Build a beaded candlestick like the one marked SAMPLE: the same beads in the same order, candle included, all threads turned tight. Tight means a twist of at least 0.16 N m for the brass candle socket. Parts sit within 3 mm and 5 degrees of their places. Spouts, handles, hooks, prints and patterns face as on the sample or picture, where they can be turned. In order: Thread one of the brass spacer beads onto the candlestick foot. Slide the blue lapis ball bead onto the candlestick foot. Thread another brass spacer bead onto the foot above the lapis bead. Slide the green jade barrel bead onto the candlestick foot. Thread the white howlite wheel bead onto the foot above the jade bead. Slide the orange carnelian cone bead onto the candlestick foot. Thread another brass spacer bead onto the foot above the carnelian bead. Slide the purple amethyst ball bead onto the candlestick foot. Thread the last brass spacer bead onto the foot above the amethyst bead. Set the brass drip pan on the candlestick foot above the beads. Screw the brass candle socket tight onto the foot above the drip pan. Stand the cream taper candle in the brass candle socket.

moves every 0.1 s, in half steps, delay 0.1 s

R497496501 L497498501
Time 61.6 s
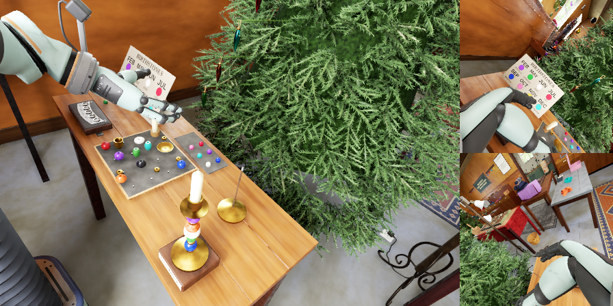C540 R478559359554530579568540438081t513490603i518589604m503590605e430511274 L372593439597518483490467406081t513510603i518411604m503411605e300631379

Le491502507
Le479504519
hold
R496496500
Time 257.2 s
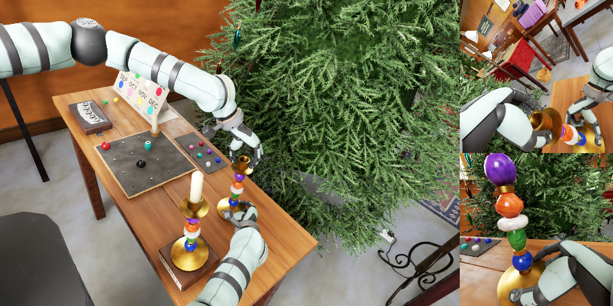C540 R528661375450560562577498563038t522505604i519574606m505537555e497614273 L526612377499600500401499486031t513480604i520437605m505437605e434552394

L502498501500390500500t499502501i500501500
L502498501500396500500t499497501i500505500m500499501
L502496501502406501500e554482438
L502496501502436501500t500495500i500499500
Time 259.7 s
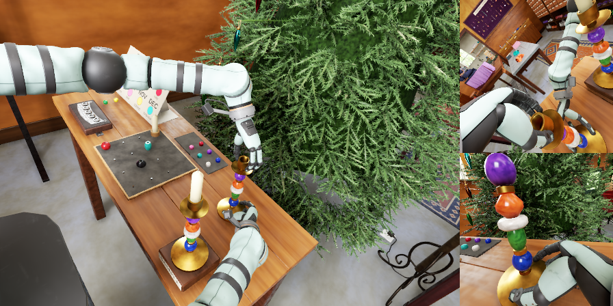C540 R528661375450560562577498563038t522505604i519575606m505537556e497614273 L527612377499600501432499573032t514481605i520438605m505437605e441564387

L498500504500410500500t498497499
L497500501498400499500
L499500497496398498500t501499500
L501498498498396499500
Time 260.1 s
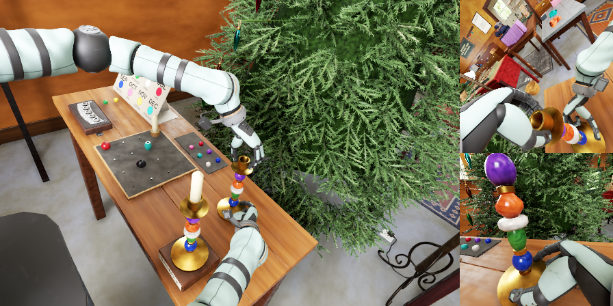C540 R528661375450560562577498563038t521505604i519575606m505537556e497614273 L526612378499600501401499513029t512479604i520438605m505437605e434553394

L502498501498394499500t501501500
L503498503500392500500t500500501i500499500
L503498503500396500500t500496500m500504500
L504498502503406499500e553484436
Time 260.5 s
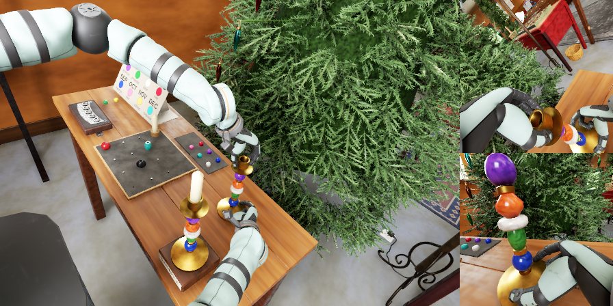C540 R528661375450560562577498563038t521505604i519575606m505537556e497614273 L526612378499600499421499438030t513479605i520437605m505437605e442545386

L502498501502440501500t500500499m500504501
Lt501500500m500504501
L503498503499524502500t501497499i500501500m500501500
L503500503500564500500t501492499i499503500m500501499
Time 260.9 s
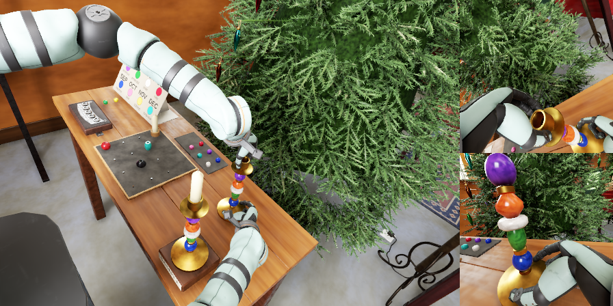C540 R528661375450560563577498563038t522506604i519575606m505537556e497614273 L526612377500600500445500416028t512479605i520437605m505441606e445544382

L500500504500590500500t501491498m500502498
L500500504499604502500t500490498i499503500
L503500503498606499500i500503500m500504499
L505498504498604499500t499491497i500504499m500505498
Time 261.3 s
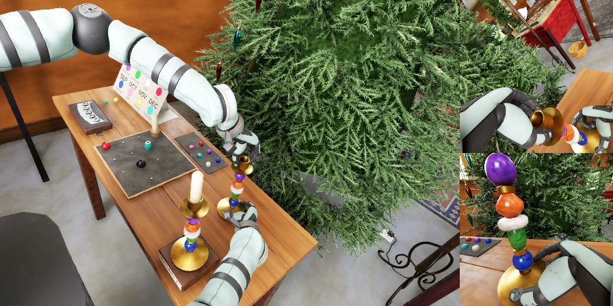C540 R528661375450560562577498563038t521506604i519575606m505537556e497614273 L526612378499600500405499470025t514477604i519438605m505440605e435550393

L506498502498602499500t499491498
L506500502500602500500t499490497i500505499m500506498
L506498502500600500500t500495499i500502500m500502500
L506498500498596499500t500499500i500499500m500499500
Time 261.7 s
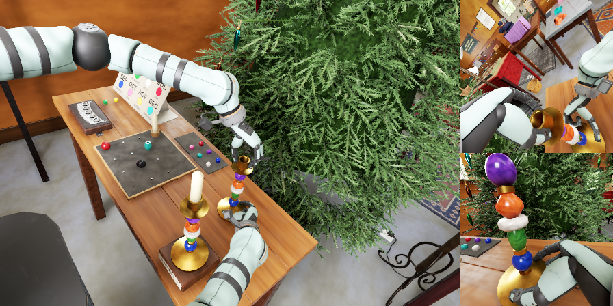C540 R528661375450560562577498563038t521506604i519575606m505537556e497614273 L526612378499600501410498544024t513477604i520439605m505441605e437562391

L503500499498552499500t500501500i500499500m500498500
L501500498500480500500t499501500i500498500m500497500
L499500502504426502500t499501499i500497500m500497500e451470553
L497500501502404501500i500497500m500497500
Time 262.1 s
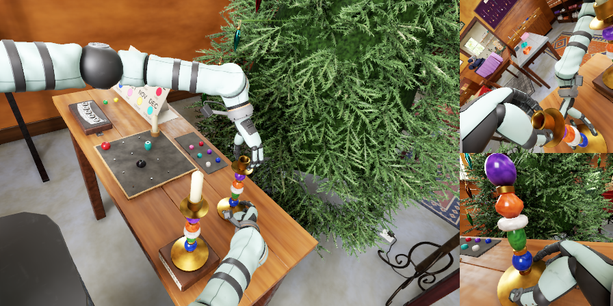C540 R528661375450560563577498563038t522505604i519575606m505537556e497614273 L527612378499600500417499556030t514480605i520437605m505439605e436561391

L498500499498400499500t500501500i500499500m500499500
L499500497498400499500t500503500i500501500
L501500498498398499500
L502498501498394499500t499503500e539448460
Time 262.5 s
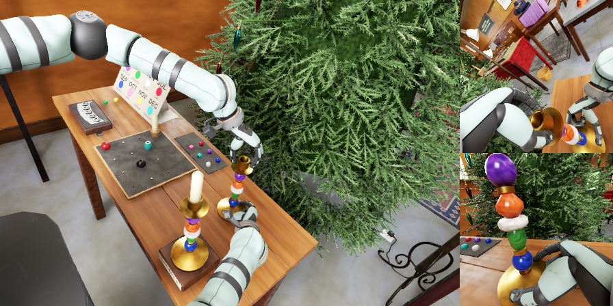C540 R528661375450560562577498563038t521506604i519575606m505537556e497614273 L526612378499600500400499495033t513481604i520436605m505437605e434550394

L502498501500394500500t499497500i500503500m500503500
L504496502503400499500i500505500m500504500
L504496502503418499500t500496500m500504500
L502498501502454501500t500497500i500505500m500504500
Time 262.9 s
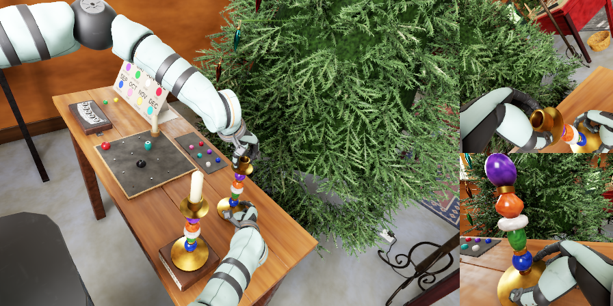C540 R528661375450560562577498563038t521506604i519575606m505537556e497614273 L526612378501600499438500422028t513480604i520439605m505440605e446541381

L500500500499496502500t500499500i500499500m500504500
L499500502499542502500t500498500i500501500m500501500
L500500504499576502500t501494499i499504499m500502499
L500500504500596500500t501492498i499505499m500503499e449514559
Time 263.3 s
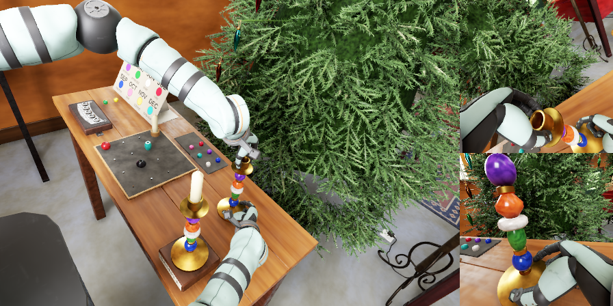C540 R528661375450560563577498563038t521506604i519575606m505537556e497614273 L526612377500600500430499428027t513479604i520440605m505441605e442543385

L501500503498606499500t500494499i499504499
L502500501498606499500
L504498502498602499500t499494499i500506499m500504499
L504498502500604500500t499493498e496584505
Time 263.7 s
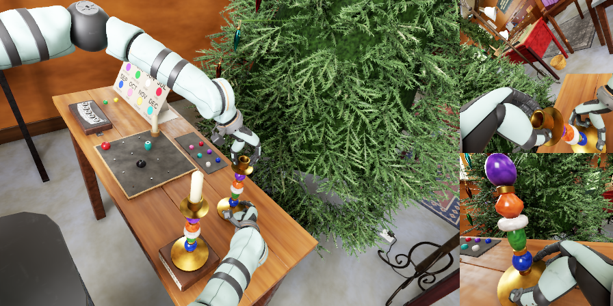C540 R528661375450560562577498563038t521505604i519575606m505537556e498614273 L526612378499600500401499488025t513478604i519440605m505442605e435547393

L503500503500606500500t499494498i500504499m500503499
L503500503498602499500t500498500i499500500m500501500
L504500500498588499500t499500500i499499500m500499500
L501500498501552498500t499501500i500498500m500498500
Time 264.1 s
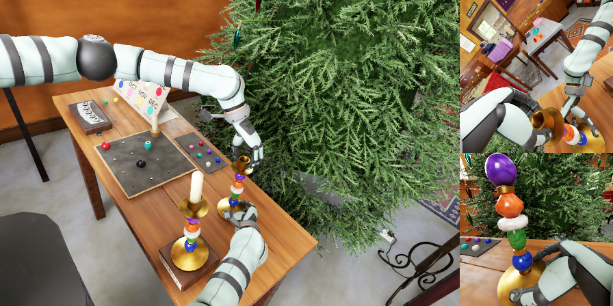C540 R528661375450560562577498563038t521505604i519575606m505537556e497614273 L527612378499600500425499566026t514479604i520439605m504442605e442563385

L501500498501520498500t500501500i500497500m500497500
Lt500502500i500497500m500497500
Lt500502500m500497500
L501500503502494501500i500501500
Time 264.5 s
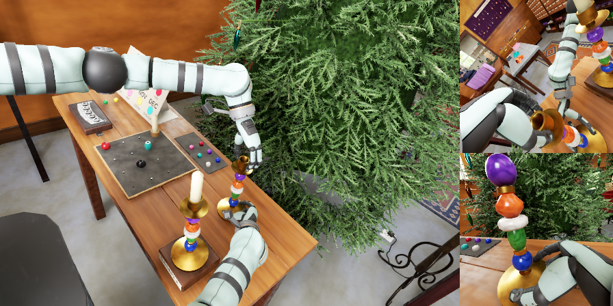C540 R528661375450560562577498563038t521506604i519575606m505537556e497614273 L527612378500600500437500578031t514481604i519437605m504439605e444564382

L501498503502476501500t500502500i500501500
L500498504500454500500m501499500
L498500504500430500500t499502500
L499500502500414500500e456456547
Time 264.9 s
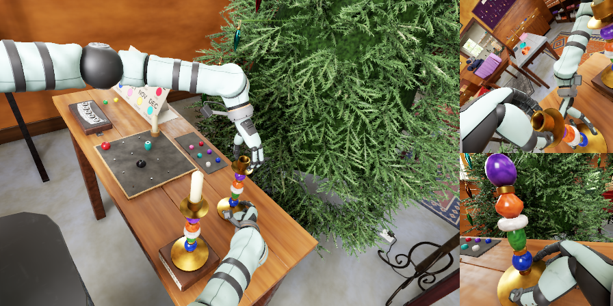C540 R528661375450560563577498563038t521505604i519575606m505537556e497614273 L527612378499600501419499559034t513483604i519437605m505437605e437562391

L500498500498406499500
L498498499498408499500t500497500i501502500m500503500
L500498500498422499500t500495500i501505500m500505500
L504498502498440499500t500495500m500505500
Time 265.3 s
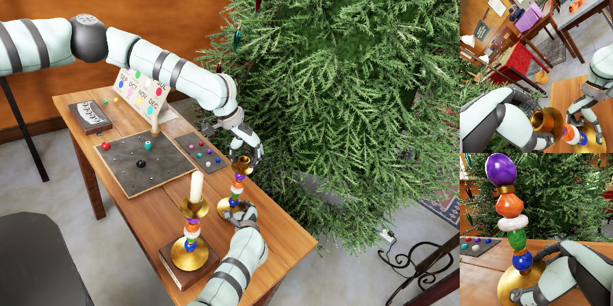C540 R528661375450560562577498563038t521506604i519575606m505537556e497614273 L526612378499600500400499496032t513483604i520438605m505438605e434549394

L503498503498466499500t500496500i499500500m500505500
L501498503t500496500i499499500m500505500
Lt500499500i500502500m500501500
L502500501500502500500t501490498i500507499m500505498
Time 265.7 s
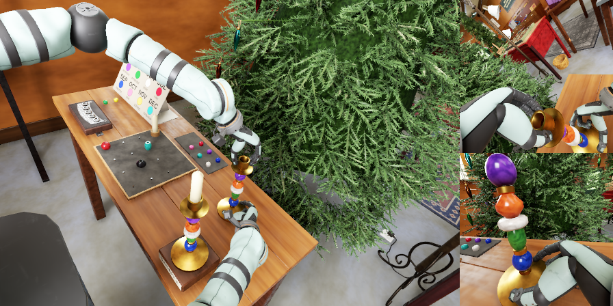C540 R528661375450560562577498563038t521506604i519575606m505537556e497614273 L526612378500600500403500475026t513479605i520439605m505442606e435547393

L502500501500516500500t502480493i499512497m499510495
L502500501500532500500t503473490i498514496m499513494
L502498501500548500500t502475490
L502498501499556502500t502474490i498515496
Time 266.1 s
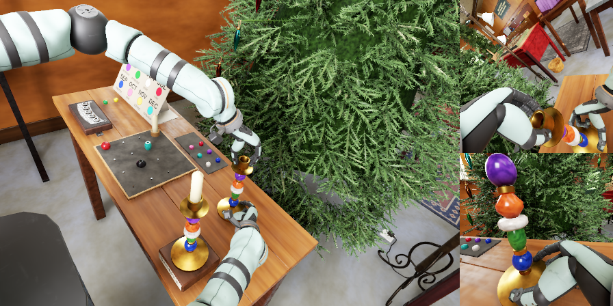C540 R528661375450560562577498563038t521506604i519575606m505537556e497614273 L526612378500600500400500492023t513477604i520441605m505443604e434550394

L502498501500552500500m500512496
L502498501500540500500
L502498501500524500500
hold
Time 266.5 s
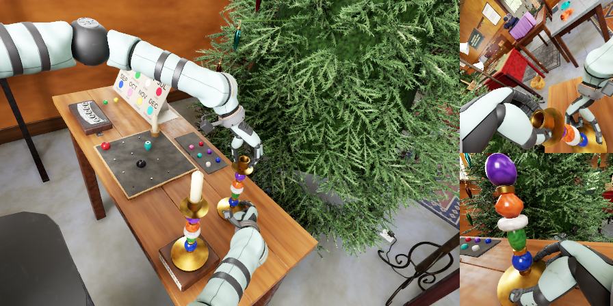C540 R529661375450560562577498563038t521505604i519575606m505537556e497614273 L527612378499600500403499525023t514477604i519441605m504444605e434556394

hold
hold
L500498500500500500500t500487496i500508498m500506498
Lt501500500i500501500m500501500
Lt500501500i500499500m500499500
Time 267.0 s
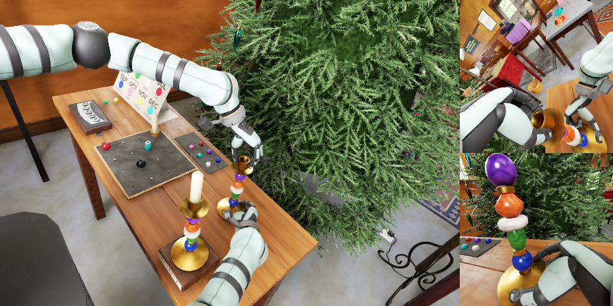C540 R529661375450560563577498563038t521505604i519575606m505537556e497614273 L527612378500600500404500527024t514479604i520441606m504443605e434556394

Lt500501500i500498500m500498500
L500500500t499501500i500498500m500498500
Lt500502500i500497500m500498500
Lt499505500i500496500m500495500
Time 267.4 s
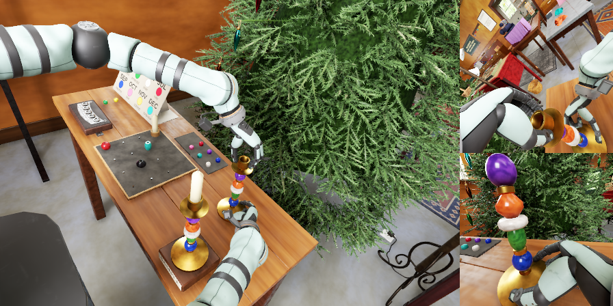C540 R528661375450560562577498563038t521505604i519575606m505537556e497614273 L526612378500600500404500527029t514481605i520438606m504441605e434556394

Li500499500m501495500
Lt499503500m501497500
hold
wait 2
L501498503500480500500
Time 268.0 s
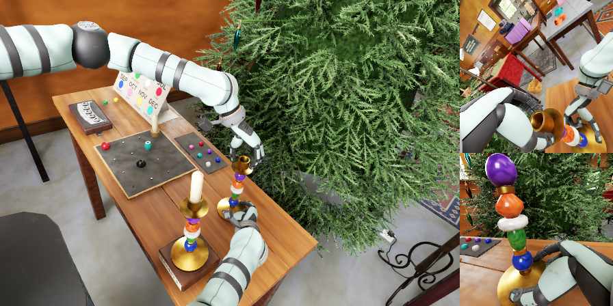C540 R528661375450560562577498563038t521505604i519575606m505537556e497614273 L526612378500600500404500527036t513485605i520437606m505436605e434556394

L501498503500458500500
L500500500499440502500
L500500500499426502500
L500500500500418500500e526454474
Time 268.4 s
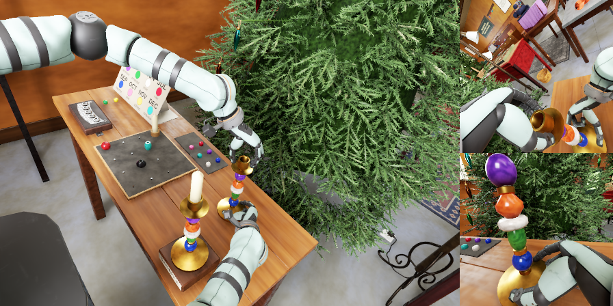C540 R528661375450560562577498563038t521506604i519575606m505537556e497614273 L526612378499600500400499492036t513485605i520437606m505436605e435548393

L502498501500418500500t499496500i500504500m500503500
L502498501500432500500t499494500i500506500m500505500
L502498501500448500500i500506500m500505500
L500500500500470500500t500495500m500506500
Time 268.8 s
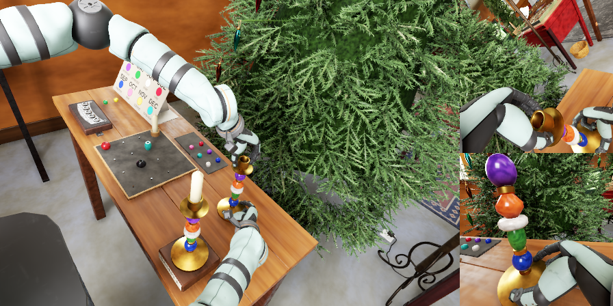C540 R528661375450560562577498563038t521506604i519575606m505537556e498614273 L526612378500600500419500442028t512481605i520440606m505440606e441543386

L499500502t501500500i500501500m500506500
Lt501495499i500505499m500502499
L499500502500504500500t502485496i499510497m500506497
L500500500500520500500t502475492i498515496m500510495
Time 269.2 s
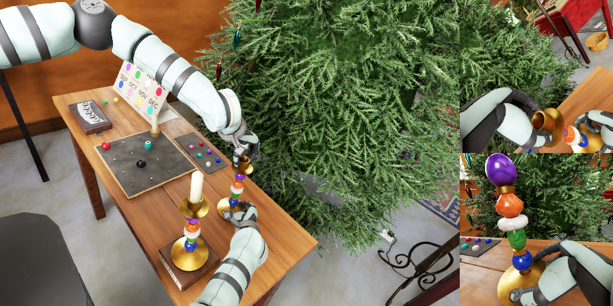C540 R528661375450560562577498563038t521506604i519575606m505537556e498614273 L526612378500600500424500435025t512480605i521441606m505443606e442542386

L502500501498540499500t502480494i498512497m500509497e480504522
L501500503497560501500t502482495m500508497
L501500503499576502500
L502500501500582500500t501481494i498513496
